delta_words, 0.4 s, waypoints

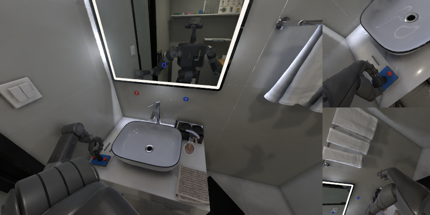R 520 314 20, -50 -9 86, 78 39 50, 96, tips 15 -12 123, 21 106 124, 4 106 125, -13 107 122, -28 104 102. L -419 632 380, -7 92 -39, -30 -39 -87, 27, tips 16 -25 124, 24 -66 124, 6 -67 124, -10 -42 56, -22 -41 51. Base. Head 35 36. Camera 1440, -1 60 80, 100 1 0

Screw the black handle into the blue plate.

R left 1 tipaway 0 L down 9 near 4 tipnear 1 cw 46 close 15t504461484i497516495m500516494r500501500l501501500 B500500500 E499500
